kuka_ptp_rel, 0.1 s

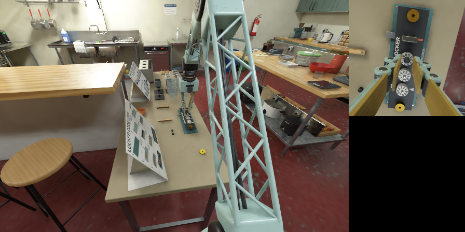R joints 27 42 92 0 47 -4, 777 -375 89, 0 0 -100, -39 -92 0, 26. Torso joints 34. Base. Head -31 36. Camera 55 165 680, 69 -41 -59, -51 -86 0

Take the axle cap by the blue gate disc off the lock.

PTP_REL {A1 0.00, A2 0.22, A3 0.30, A4 0.01, A5 -0.57, A6 -0.01}
